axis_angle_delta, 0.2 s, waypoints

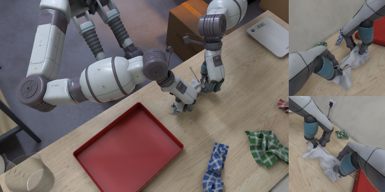R 767 -69 910, -5 8 -100, 93 38 -2, 0, tips 24 50 153, 29 69 155, 6 62 154. L 761 60 911, -3 -9 -100, -98 21 1, 0, tips 23 -52 152, 29 -73 154, 6 -65 154. Base. Camera 1069 -467 1790, -41 29 -87, 58 82 0

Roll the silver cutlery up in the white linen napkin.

right position: 0.0 0.0 0.1; rotation: 0.19 -0.71 0.68 0.1; thumb: -0.1 1.0 -0.3; index: 0.0 -0.9 -0.3; middle: 0.0 -0.3 -0.2
left position: 0.0 0.0 0.0; gripper: 0.0; thumb: 0.0 -0.9 -0.3; index: 0.0 0.6 -0.2; middle: 0.0 0.3 -0.1
base: 0.0 0.0 0.0
